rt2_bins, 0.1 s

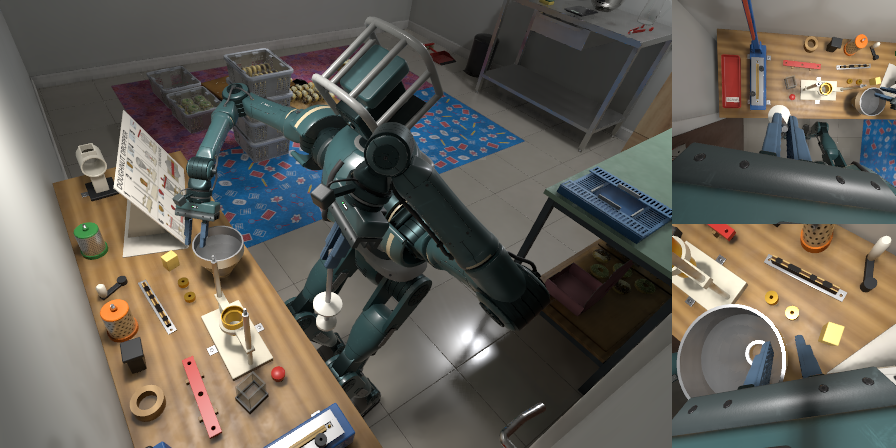R 433 -236 896, 34 37 -87, 74 -67 1, 32. L 344 282 1279, 33 -8 -94, -19 -98 1, 9. Base. Camera 630 653 1790, -45 -58 -68, -83 55 8

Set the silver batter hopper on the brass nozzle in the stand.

0 128 128 128 128 128 128 255 128 128 128 128 128 128 254 128 128 128
